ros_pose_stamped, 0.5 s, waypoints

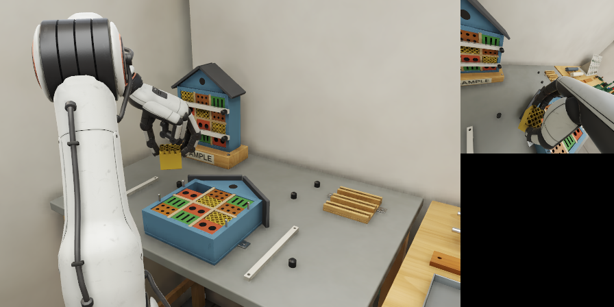R 474 462 990, 8 12 -99, 80 -60 -1, 51, tips 21 28 177, 33 100 178, 9 101 178, -14 60 80, -31 59 73. Base. Camera -73 -354 1384, 63 67 -39, 73 -69 -2
pose: {position: {x: 0.4740, y: 0.4623, z: 0.9900}, orientation: {x: -0.893, y: -0.443, z: -0.064, w: 0.036}}
gripper: {position: 0.0509}
thumb: {thumb_x: 0.0214, thumb_y: 0.0284, thumb_z: 0.1766}
index: {index_x: 0.0334, index_y: 0.1003, index_z: 0.1783}
middle: {middle_x: 0.0090, middle_y: 0.1009, middle_z: 0.1778}
ring: {ring_x: -0.0144, ring_y: 0.0600, ring_z: 0.0797}
little: {little_x: -0.0312, little_y: 0.0593, little_z: 0.0725}
base: {forward: 0.0000, left: 0.0000, turn_left: 0.000}

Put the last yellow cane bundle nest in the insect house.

pose: {position: {x: 0.4919, y: 0.3989, z: 0.9826}, orientation: {x: -0.982, y: -0.166, z: -0.085, w: 0.013}}
gripper: {position: 0.0363}
thumb: {thumb_x: 0.0225, thumb_y: 0.0437, thumb_z: 0.1743}
index: {index_x: 0.0325, index_y: 0.0920, index_z: 0.1768}
middle: {middle_x: 0.0088, middle_y: 0.0936, middle_z: 0.1758}
ring: {ring_x: -0.0147, ring_y: 0.0604, ring_z: 0.0792}
little: {little_x: -0.0306, little_y: 0.0592, little_z: 0.0726}
base: {forward: 0.0001, left: 0.0000, turn_left: 0.000}
